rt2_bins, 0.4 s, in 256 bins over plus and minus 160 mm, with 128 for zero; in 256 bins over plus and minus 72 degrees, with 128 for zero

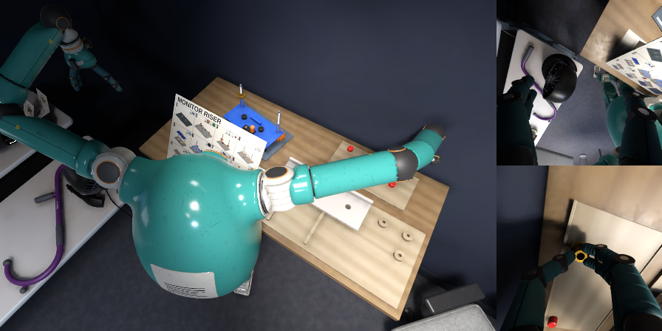R 333 -728 877, -3 0 -100, -99 14 3, 9, tips 0 -14 145, 12 12 146, -12 13 146. L 332 410 1217, -1 -1 -100, 0 -100 1, 126, tips 0 75 145, 12 -74 147, -12 -74 147. Base. Camera -335 -225 1876, 53 10 -84, 14 -99 -3

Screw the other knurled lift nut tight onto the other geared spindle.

0 135 159 156 129 128 143 255 128 128 128 128 128 128 128 127 128 128 128 128 128 128 128 0 128 128 128 128 128 128 128 128 128 128 128 128
